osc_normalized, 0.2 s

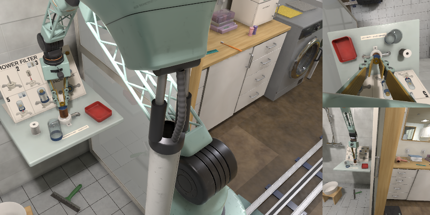R 921 16 134, 0 0 -100, 27 96 0, 23. Base. Camera -251 454 1116, 55 -53 -64, -65 -75 7

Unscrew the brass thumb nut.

[0.000, 0.000, 0.000, 0.000, 0.000, 0.494, 1.00, 0.000, 0.000, 0.000]
